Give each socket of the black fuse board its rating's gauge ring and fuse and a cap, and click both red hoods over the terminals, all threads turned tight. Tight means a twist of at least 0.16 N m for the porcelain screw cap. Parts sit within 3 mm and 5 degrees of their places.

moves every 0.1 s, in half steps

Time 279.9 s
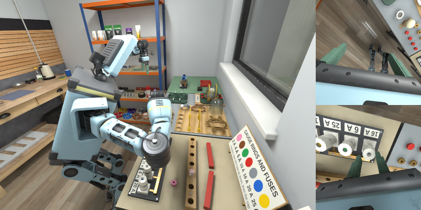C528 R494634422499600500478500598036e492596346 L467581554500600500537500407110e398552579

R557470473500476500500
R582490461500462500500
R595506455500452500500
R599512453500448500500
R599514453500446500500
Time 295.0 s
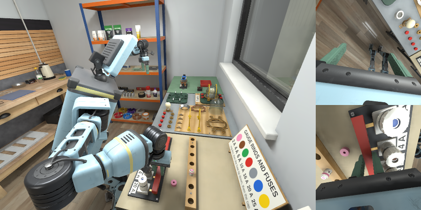C528 R491646360501600506403499523020e430582309 L467581553500600500537500407110e398552579

R500500500
hold
R500502500
R500508500
R500514500
R500512503
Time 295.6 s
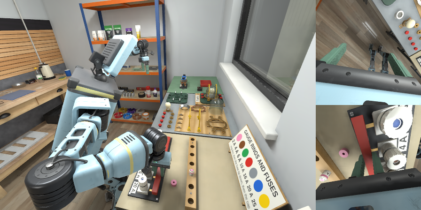C528 R491648360501600506403499523020e431582309 L467581553500600500537500407110e398552579

R500508506
R501508504499500501500
R501510504496500501500
R501514501493500501500
R500514500493500501500
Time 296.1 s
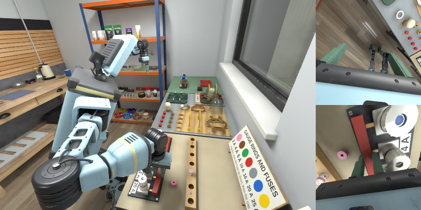C528 R491651361500600501403499523020e434583310 L467581553500600500537500407110e398552579

R500516500
R500518500
R500520500
R500524500
hold
R500524500
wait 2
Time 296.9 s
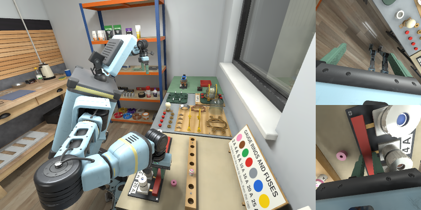C528 R491652361500600500403500523020e435582310 L467581554501600500537500407110e398552579

R500514500
R500504500e496508498
R500500500
R501496501
R501494501
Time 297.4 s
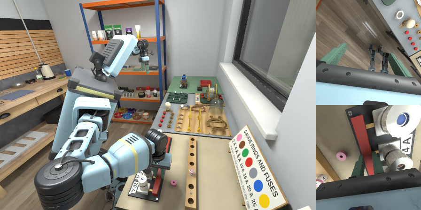C528 R491652361500600500403500523020e434584310 L467581553500600500537500407110e398552579

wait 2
R500496500
R500498500
hold
R501500501500500500510
hold
R500500500
hold
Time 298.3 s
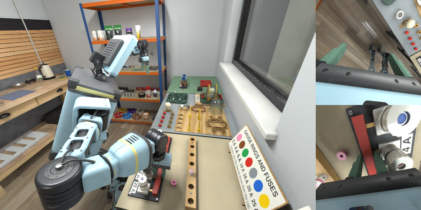C528 R491652361500600500403500523030e435583310 L467581553500600500537500407110e398552579

hold
hold
hold
R500484500
R500466500
R500438500
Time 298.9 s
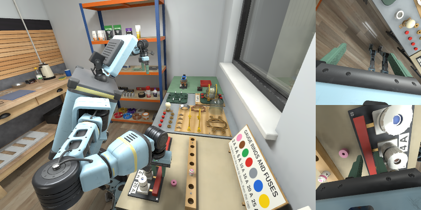C528 R491647361500600500403500523030e434583310 L467581553500600500537500407110e398552579

R500412500500500500529
R499398499e500506500
R500396494e508510500
R503400486
R505408476
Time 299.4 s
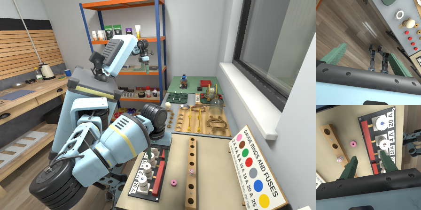C528 R492620359500600500403500523059e434584310 L467581553500600500537500407110e398552579

R502432476e501486501
R502458482e500482503
R502480490e500484503
Re501494501
hold
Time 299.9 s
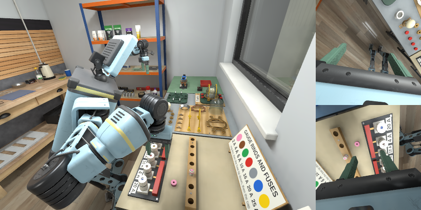C528 R492612355500600500403500523059e434581310 L467581554500600500537500407110e398552579

hold
hold
hold
hold
hold
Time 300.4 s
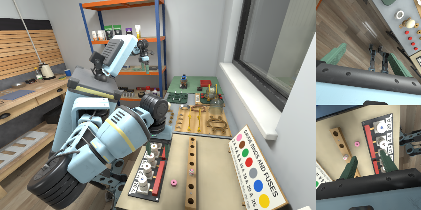C528 R492612355500600500403500523059e434581310 L467581553500600500537500407110e398552579

hold
hold
hold
hold
hold
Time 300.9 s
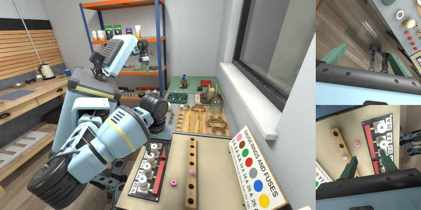C528 R492612355500600500403500523059e434581310 L467581553500600500537500407110e398552579

done
